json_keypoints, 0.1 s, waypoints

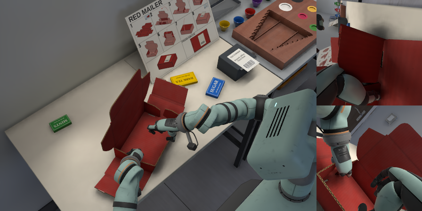R 484 6 106, 20 11 -97, 85 46 23, 25, tips 15 13 90, 13 65 91, 5 37 63. L 537 117 17, 60 12 -79, -16 99 3, 0, tips 15 -29 105, 17 -39 104, 3 -38 103. Base. Camera 34 432 1116, 44 -41 -80, -69 -72 -1
{"right": {"points": [459.8, -7.2, 222.9, 464.9, -4.5, 100.9, 503.5, 16.5, 111.3], "thumb": [14.7, 13.3, 90.0], "index": [13.2, 65.3, 91.2], "middle": [5.3, 36.8, 62.7]}, "left": {"points": [465.4, 102.3, 111.6, 535.8, 126.4, 16.9, 538.9, 106.7, 16.4], "thumb": [14.5, -28.9, 105.0], "index": [17.4, -39.0, 104.4], "middle": [2.5, -38.0, 103.1]}, "base": [0.0, 0.0, 0.000]}

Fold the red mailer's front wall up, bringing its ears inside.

{"right": {"points": [477.1, -39.8, 236.1, 484.9, -34.2, 114.4, 518.1, -5.9, 126.2], "thumb": [14.3, 13.3, 90.0], "index": [13.3, 64.8, 91.0], "middle": [5.4, 36.9, 62.9]}, "left": {"points": [463.8, 103.3, 98.2, 537.7, 128.5, 6.5, 541.0, 108.7, 5.9], "thumb": [16.1, -55.4, 93.4], "index": [16.0, -25.0, 96.5], "middle": [3.7, -34.0, 100.7]}, "base": [0.3, 0.6, -0.001]}
